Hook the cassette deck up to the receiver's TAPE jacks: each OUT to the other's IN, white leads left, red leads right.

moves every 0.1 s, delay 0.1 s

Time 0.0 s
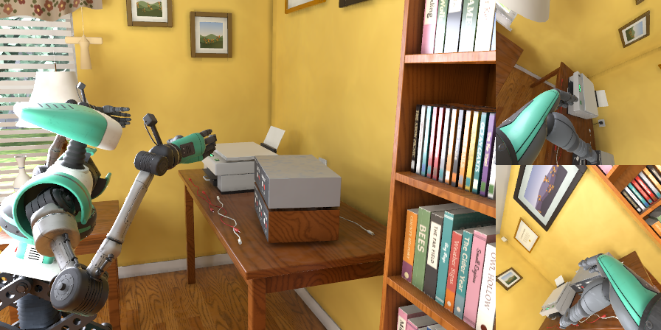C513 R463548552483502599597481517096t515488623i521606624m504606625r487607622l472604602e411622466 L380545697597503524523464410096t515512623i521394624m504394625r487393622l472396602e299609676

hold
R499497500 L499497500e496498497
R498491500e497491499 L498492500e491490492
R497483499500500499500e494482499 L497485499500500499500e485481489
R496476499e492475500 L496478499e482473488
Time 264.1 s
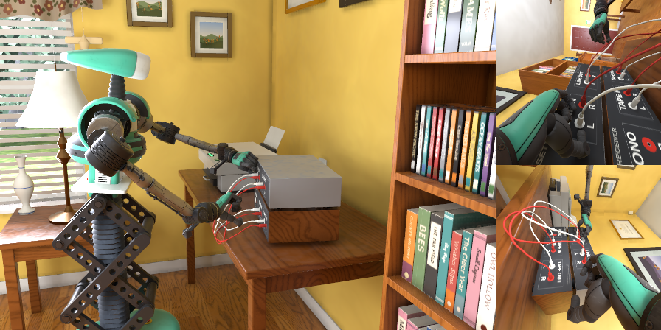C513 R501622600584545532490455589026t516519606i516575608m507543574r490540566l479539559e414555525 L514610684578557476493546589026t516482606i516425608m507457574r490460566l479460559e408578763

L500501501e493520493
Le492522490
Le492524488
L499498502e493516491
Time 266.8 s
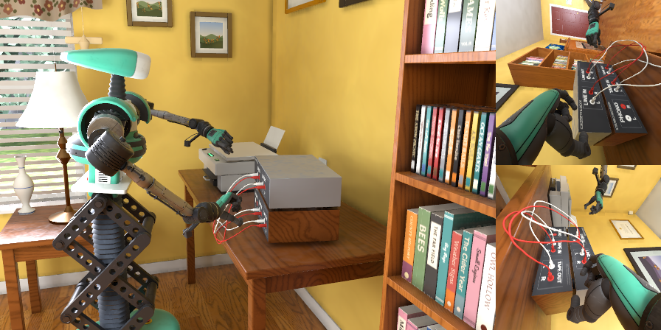C513 R501622600584545532490455589026t516519606i516575608m507543574r490540566l479539559e414555525 L486592711573568499476526594048t518495622i514406624m507457574r490460566l478461560e376549778

Lt500518501
Lt499508499i501495499
hold
Lt498500500i500499500
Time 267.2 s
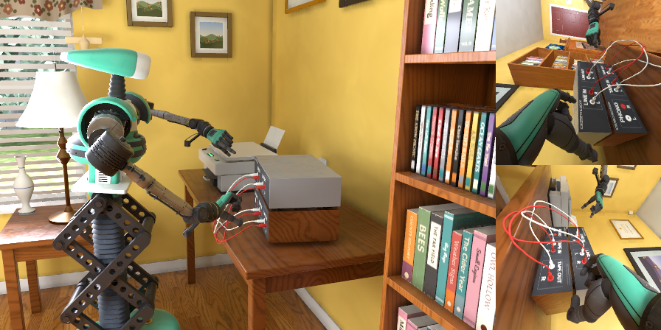C513 R501622600584545532490455589026t516519606i516575608m507543574r490540566l479539559e414555525 L486592711573568499476526594072t516512623i515395624m507457574r490460566l478461560e376549778

Lt499497501i500509502
Lt499492501i499515502
L501500498t500488501i500515501
L503501495499501499500t500488501i500511500
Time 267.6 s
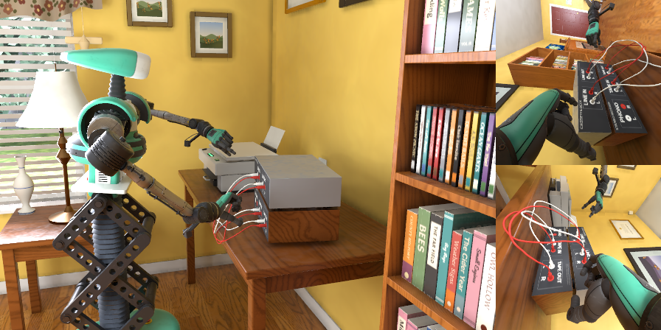C513 R501622600584545532490455589026t516519606i516575608m507543574r490540566l479539559e414555525 L487592711573568499477526594053t515502624i515411626m507457574r490460566l478461560e377550778

L504502493498501499500t500489500i500511500
L505504491498501499500t500489500i500511500
L506505489497501498500t500489500i500511500
L507505486497502498500t500490500i500512500
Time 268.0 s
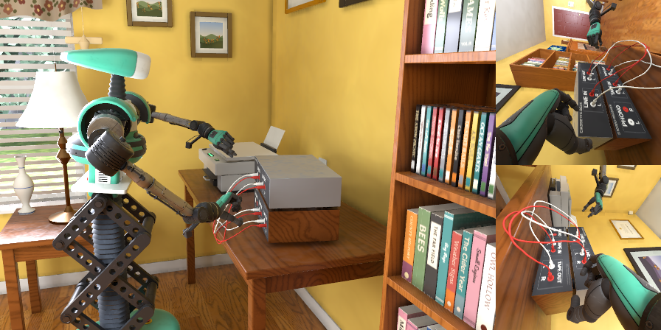C513 R501622600584545532490455589026t516519606i516575608m507543574r490540566l479539559e414555525 L489593707575567496478530593035t515490625i515423626m507457574r490460566l478461560e380554777

L508506484496502498500t500490500i500511500
L510506482496502497500t500491500i500506500
L511508480495503497500t500490500i500504500
L513508478495503497500t500497499i500506499
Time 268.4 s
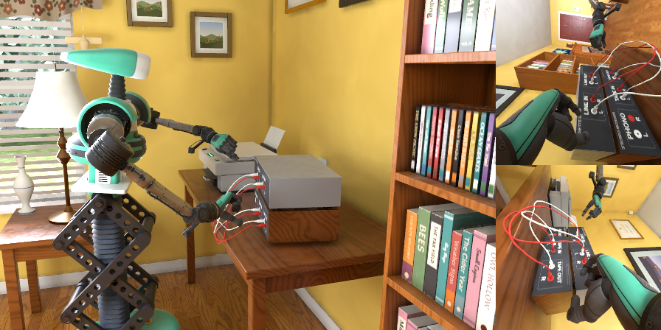C513 R501622600584545532490455589026t516519606i516575608m507543574r490540566l479539559e414555525 L493596699577564490483536592019t515478625i515432626m507457574r490460566l478461560e385562776

L514509477495503497500t501485496i502518495m500500498r500500498l501499498
L515509479495502497500t500496500i500499500m499500500r499500500l501500500
L515510482496502497500t501492499i501505499m500500499r500500499l500500499
L515510486497502497500t500503502i499490502m500500501r500500501l500500501
